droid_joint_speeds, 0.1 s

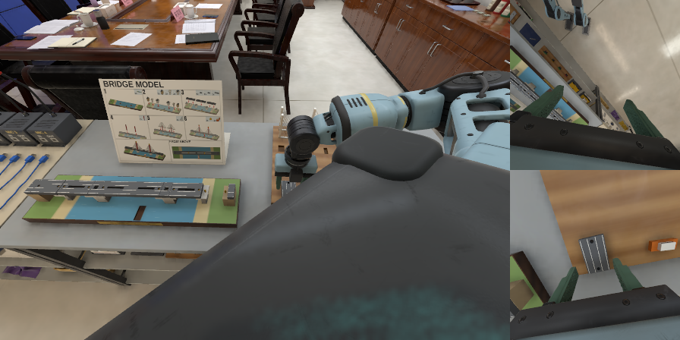R joints 89 76 -98 125 72 -72 -87, 337 -354 872, 0 1 -100, -65 -76 0, 64. L joints 127 65 -81 121 -68 109 -119, 358 304 1181, 0 0 -100, 0 100 0, 110. Torso joints 477. Base. Head -38 51. Camera 124 -47 1392, 50 -39 -78, -61 -79 0

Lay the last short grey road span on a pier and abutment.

[0.00, 0.01, 0.00, 0.00, 0.01, 0.00, -0.01, 0.42, 0.00, 0.00, 0.00, 0.00, 0.00, 0.00, 0.00, 0.00, 0.000, 0.000, 0.000, 0.00, 0.00, 0.00]
